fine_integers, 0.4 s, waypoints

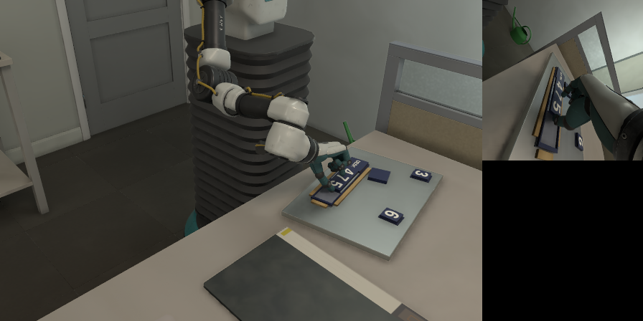R 518 -267 791, 37 30 -88, -13 95 27, 28, tips 14 17 124, 15 76 126, 6 44 71, -10 40 63, -22 39 57. Base. Camera 1008 -1117 1419, -59 62 -52, 72 69 0
51789,-26658,79075,-1020,27127,4085,2766,1405,1719,12419,1478,7617,12558,647,4354,7128,-972,4024,6339,-2152,3946,5708,0,0,0

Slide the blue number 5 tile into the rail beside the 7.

51928,-26802,80075,-1023,27122,4119,3797,1605,1019,12519,1479,8196,12555,647,4354,7428,-971,4022,6615,-2148,3952,5873,-20,71,6
